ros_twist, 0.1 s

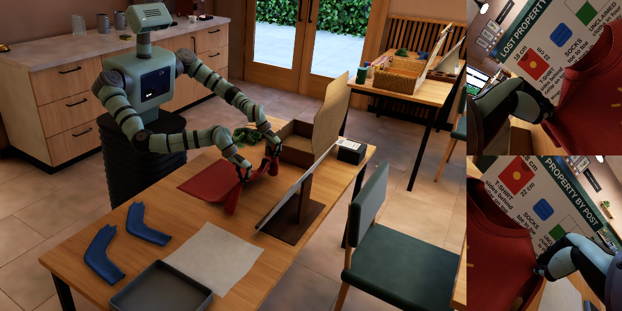R 669 -120 153, 9 0 -100, 100 0 9, 0, tips 13 26 104, 17 37 104, 4 37 104. L 668 120 152, 9 0 -100, -100 0 -9, 0, tips 11 -31 103, 18 -37 104, 3 -38 105. Base. Camera 1304 -1161 968, -48 72 -50, 83 56 2

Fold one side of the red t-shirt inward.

right_twist: {linear: {x: 0.017, y: 0.003, z: 0.158}, angular: {x: -0.04, y: -0.33, z: 0.00}}
right_gripper: {position: 0.000}
right_thumb: {thumb_x: 0.000, thumb_y: 0.000, thumb_z: 0.000}
right_index: {index_x: 0.000, index_y: 0.000, index_z: 0.000}
right_middle: {middle_x: 0.000, middle_y: 0.000, middle_z: 0.000}
left_twist: {linear: {x: 0.024, y: 0.005, z: 0.152}, angular: {x: 0.01, y: -0.25, z: 0.00}}
left_gripper: {position: 0.000}
left_thumb: {thumb_x: 0.000, thumb_y: 0.000, thumb_z: 0.000}
left_index: {index_x: 0.000, index_y: 0.000, index_z: 0.000}
left_middle: {middle_x: 0.000, middle_y: 0.000, middle_z: 0.000}
cmd_vel: {linear: {x: 0.000, y: 0.000}, angular: {z: 0.00}}
